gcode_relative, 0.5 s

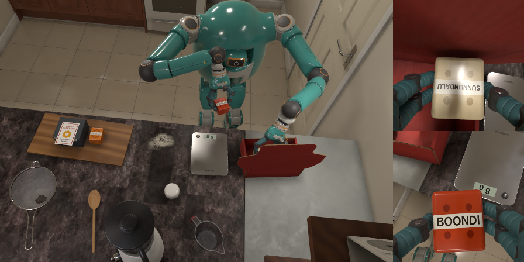R 417 -110 161, 41 11 -90, 26 -97 0, 51, tips 0 -35 145, 12 34 147, -12 34 147. L 663 40 118, 43 -40 -81, -3 -90 43, 51, tips 0 34 145, 12 -34 146, -12 -34 146. Base. Camera 1264 -343 1317, -52 8 -85, 9 100 4

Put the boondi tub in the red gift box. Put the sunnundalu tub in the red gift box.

T1 G91 G1 X0.0 Y0.0 Z0.0 A0.0 B0.0 C0.0 S36.2
T2 G91 G1 X1.9 Y-3.2 Z-63.9 A3.9 B-0.2 C-0.5 S36.5
